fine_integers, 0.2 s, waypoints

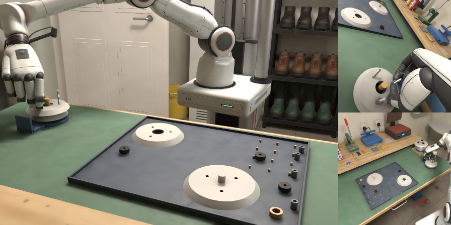R 679 -320 883, -2 1 -100, 58 81 0, 2, tips 24 48 155, 26 80 157, 10 62 95, -14 59 85, -30 57 77. Base. Camera 1359 528 1263, -81 -46 -36, -50 87 0
67852,-31990,88303,-9529,-29757,-54,189,2432,4753,15506,2585,7965,15741,958,6180,9502,-1402,5883,8524,-3028,5693,7741,0,0,0

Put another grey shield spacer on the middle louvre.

67856,-31991,88290,-9530,-29763,-47,563,2436,4534,15506,2485,8265,15741,953,6180,9448,-1416,5901,8462,-2963,5735,7704,0,2,0
